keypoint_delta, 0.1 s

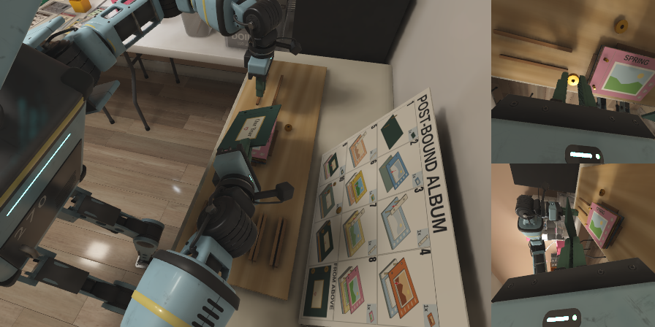R -15 444 360, 12 26 96, 31 91 -28, 3. L 26 529 641, -1 100 1, -26 0 -97, 20. Camera 1436, -3 81 58, 100 4 0

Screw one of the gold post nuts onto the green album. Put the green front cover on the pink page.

R499520529498501499490495502 L500500500505500519495500481
